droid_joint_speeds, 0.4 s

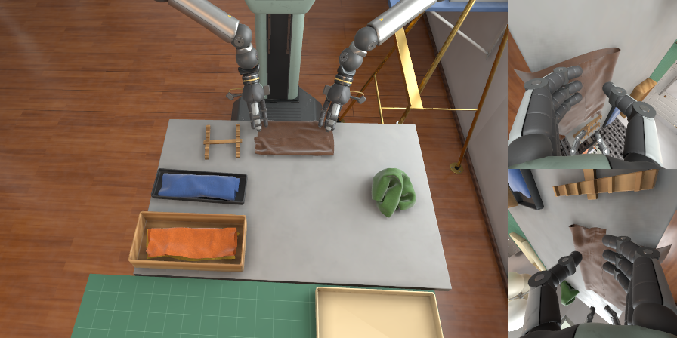R joints 113 25 -124 116 -46 -28 -9, 595 -58 836, 59 18 -78, -80 -1 -60, 29, tips 0 -24 145, 23 23 147, 0 23 147, -23 23 147. L joints 109 55 -123 122 -37 -26 -39, 587 185 832, 60 -25 -76, 79 0 62, 29, tips 0 24 145, 23 -23 147, 0 -23 147, -23 -23 147. Torso joints 606. Base. Camera 1445 10 1870, -54 -6 -84, -6 100 -4

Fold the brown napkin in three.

[0.08, -0.15, 0.04, 0.28, -0.30, -0.05, 0.48, 0.72, 0.000, -0.005, 0.000, 0.000, 0.007, 0.000, 0.000, 0.005, 0.000, 0.000, 0.006, 0.000, 0.09, -0.12, 0.02, 0.32, -0.44, -0.24, 0.54, 0.72, 0.000, 0.006, 0.000, 0.000, -0.006, 0.000, 0.000, -0.005, 0.000, 0.000, -0.007, -0.001, 0.003, 0.000, 0.000, 0.000]
